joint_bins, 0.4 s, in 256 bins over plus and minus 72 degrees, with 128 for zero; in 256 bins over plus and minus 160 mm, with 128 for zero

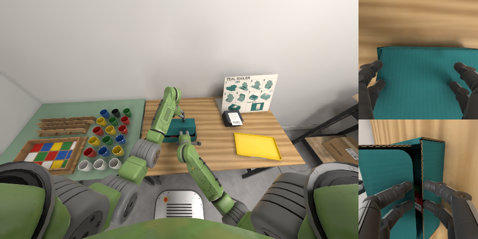R joints -38 -26 26 104 131 80 15, 471 -30 101, 70 2 -71, -71 -2 -70, 16, tips 18 -16 146, 18 16 146, -18 16 146, -18 -16 146. L joints -19 15 43 48 135 124 -113, 592 36 136, 11 0 -99, 4 -100 0, 115, tips 18 66 147, 18 -66 147, -18 -66 147, -18 64 147. Torso joints 774. Base. Head 0 54. Camera 105 0 811, 58 0 -81, 0 -100 0

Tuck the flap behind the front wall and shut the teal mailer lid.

130 129 130 125 131 136 121 0 128 138 125 128 117 124 128 117 124 128 142 123 128 125 128 130 129 127 129 234 128 128 128 128 128 128 128 128 128 128 129 127 128 128 128 128 128 128
